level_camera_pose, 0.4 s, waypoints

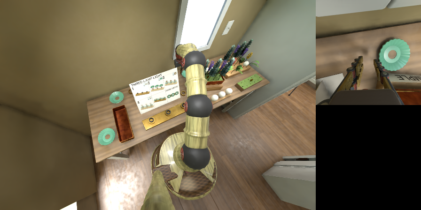R 223 819 820, 14 99 5, 94 -15 29, 34. Base. Camera 894, 0 88 47, 100 0 0
R556705455514599505594485529034 B500500500

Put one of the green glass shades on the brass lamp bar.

R568705461514599504597486521034
